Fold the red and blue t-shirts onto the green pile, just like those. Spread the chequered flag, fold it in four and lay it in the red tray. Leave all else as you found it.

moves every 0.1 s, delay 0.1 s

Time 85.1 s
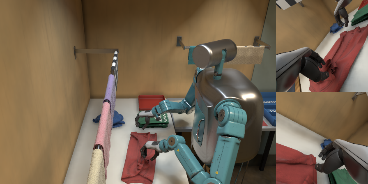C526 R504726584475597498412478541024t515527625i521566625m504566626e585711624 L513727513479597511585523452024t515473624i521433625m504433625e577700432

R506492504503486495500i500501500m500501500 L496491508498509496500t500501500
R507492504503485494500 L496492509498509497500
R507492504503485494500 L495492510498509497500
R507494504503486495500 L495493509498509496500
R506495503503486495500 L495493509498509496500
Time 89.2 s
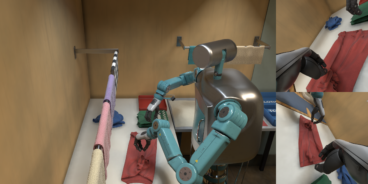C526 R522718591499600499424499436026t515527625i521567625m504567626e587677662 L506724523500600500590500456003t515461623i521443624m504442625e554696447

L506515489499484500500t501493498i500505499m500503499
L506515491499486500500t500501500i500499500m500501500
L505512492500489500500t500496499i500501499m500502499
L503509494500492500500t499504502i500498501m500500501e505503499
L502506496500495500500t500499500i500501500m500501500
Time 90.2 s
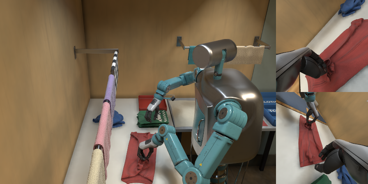C526 R522718591499600499424499436026t515527625i521567625m504567626e587677662 L510732517500600500599500487002t515461624i521445625m504444625e561701447

hold
L500501500t500502500i500498500m500498500
L499503500
L499506500t500501500i500499500m500499500
L499506500t500504500i500496500m500497500
L499506500t500501500i500499500m500499500
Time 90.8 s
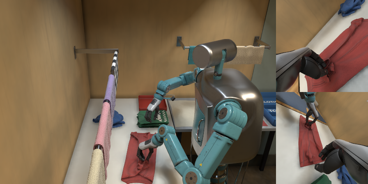C526 R522718591499600499424499436026t515527625i521567625m504567626e587677662 L509733517500600500599500487007t515464624i521442625m504442625e561701447

L499506500t500506500i500495500m500495500
L499506500t500501500i500499500m500499500
L499505500t500506500i500494500m500494500
L499504500t500501500i500499500m500499500
L499502500t500506500i500494500m500494500
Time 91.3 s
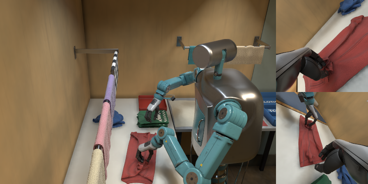C526 R522718591499600499424499436026t515527625i521567625m504567626e587677662 L509736517500600500599500487015t515469624i521438625m504438625e562702447

L499501500t500501500i500499500m500499500
L498501500t500506500i500494500m500494500
L498502500t501501500i500499500m500499500
Lt501506500i500494500m500494500
L499501500t500501500i500499500m500499500
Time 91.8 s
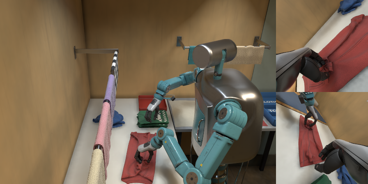C526 R522718591499600499424499436026t515527625i521567625m504567626e587677662 L508737517500600500599500487027t515474624i521432625m504432625e562702448

L499501500t500506500i500494500m500494500
L499501500t500501500i500499500m500499500
L499501500t500506500i500494500m500494500
L499501500t500501500i500499500m500499500
L498501500t500506500i500495500m500494500
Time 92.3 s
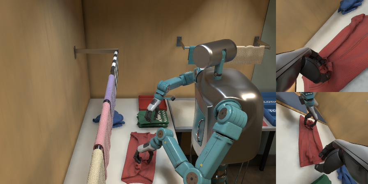C526 R522718591499600499424499436026t515527625i521567625m504567626e587677662 L508738517500600500599500487036t515479624i521427625m504427625e562702448

Lt500501500i500500501m500499500
L499501500t500506500i500495500m500494500
L499501500t500501500i500499500m500499500
L499501500t500506500i500494500m500495500
Lt500501500i500499500m500499500
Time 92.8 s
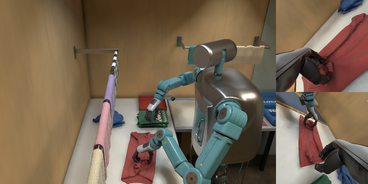C526 R522718591499600499424499436026t515527625i521567625m504567626e587677662 L507738517500600500599500487048t515484624i521422626m504421625e562702448

L498500500t500506500i500495500m500495500
Lt500501500i500500499m500499500
L498501500t500506500i500494500m500495500
Lt500501500i500499500m500499500
Lt500506500i500494500m500494500
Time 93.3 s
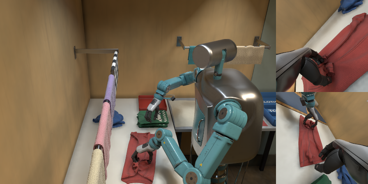C526 R522718591499600499424499436026t515527625i521567625m504567626e587677662 L506738517500600500599500487056t515489625i521418625m504417625e562702448

L499500500t500502500i500499500m500499500
Lt500506500i500494500m500494500
L498501500t500503500i500499500m500499500
Lt501506500i500494500m500494500
Li500497500m500498500
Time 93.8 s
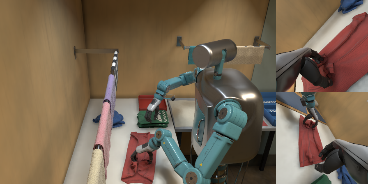C526 R522718591499600499424499436026t515527625i521567625m504567626e587677662 L505739517500600500599500487069t515495625i521412625m504412625e561702448

L499500500t500506500i500493500m500493500
L498500500t500510500i500490500m500489500
Lt500511499m500487500
Li500494500
Li500496499
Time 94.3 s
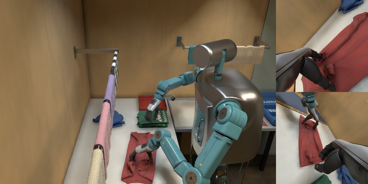C526 R522718591499600499424499436026t515527625i521567625m504567626e587677662 L505739517500600500599500487093t515507624i522399626m504399626e561702448

hold
hold
L500496500
L500491500
L499485501
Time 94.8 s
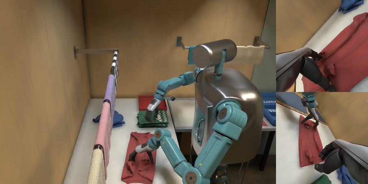C526 R522718591499600499424499436026t515527625i521567625m504567626e587677662 L505738517500600500599500487096t515510624i521397625m504395625e561702448

L499480502t500499500i499500500m501502500
L499478503500503500500
L499479504500506500500t500495501i500501500m500502500
L498480505500511500500i500503500m500504500e488489495
L498482506500515500500t500494501i500504500m500505500
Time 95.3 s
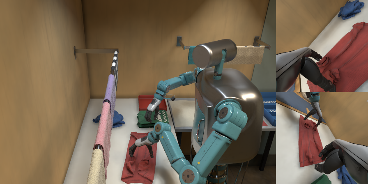C526 R522718591499600499424499436026t515527625i521567625m504567626e587677662 L504728519500600500598500481094t515507624i521399626m504397625e557700449

L498483508500517500500t500495500i500504500m500505500
L497485509500517500500t500496500i500504500m500505500
L497487511500517500500t500497500i500504500m500505500
L497489512500517500500t500496500i500504500m500505500
L497490513500516500500i500504500m500505500
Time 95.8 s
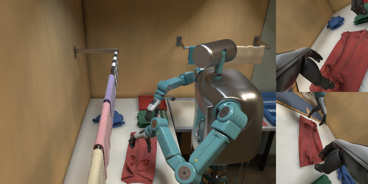C526 R522718591499600499424499436026t515527625i521567625m504567626e587677662 L503720523500600500588500452080t515501625i521406626m504406625e551694447

L497492513500515500500t500496500i500504500m500505500
L497495512500513500500t500497500i500504500m500505500
L497497510501511500500t500497500i500504500m500505500
L498499508501508500500t500497500i500504500m500505500
L499499506500506500500t500497500i500504500m500503500
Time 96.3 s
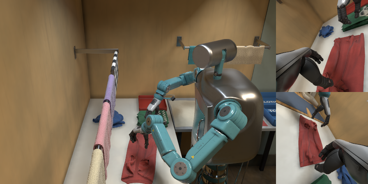C526 R522718591499600499424499436026t515527625i521567625m504567626e587677662 L501717530500600500573501432066t515495625i521413626m504414625e546690449

Lt500497500
Lt500501500i500499500
Lt500495500i500503500m500503500
Lt500499500i500501500m500501500
Lt500497500i500502500m500501500
Re502506497 Lt499500500i501499500m500499500
Re505516491
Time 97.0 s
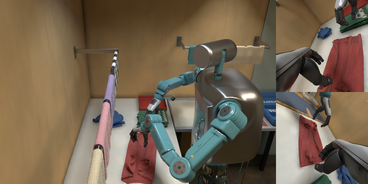C526 R522718591499600499424499436026t515527625i521567625m504567626e587677662 L501716531500600500571500430059t515491625i521416626m504417625e546689449

Re507524486
Re508527483
Re506524484
hold
hold
